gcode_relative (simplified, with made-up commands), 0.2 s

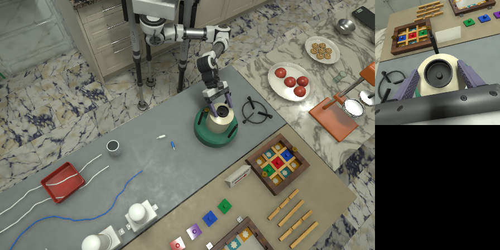R 612 405 206, 54 54 -64, 71 -71 0, 80. Base. Camera 1159 233 1104, -44 2 -90, -15 98 10

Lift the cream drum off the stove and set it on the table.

G91 G1 X0.0 Y0.0 Z0.0 A0.1 B-0.2 C0.0 S47.2
